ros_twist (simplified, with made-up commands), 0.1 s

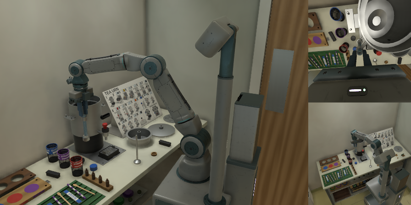R 606 81 263, 0 0 -100, -18 -98 0, 19. Base. Camera -273 1097 842, 41 -83 -38, -90 -44 -1

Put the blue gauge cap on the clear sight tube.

twist: {linear: {x: 0.000, y: 0.000, z: 0.000}, angular: {x: 0.00, y: 0.00, z: 0.00}}
gripper: {position: 0.019}
cmd_vel: {linear: {x: 0.000, y: 0.000}, angular: {z: 0.00}}
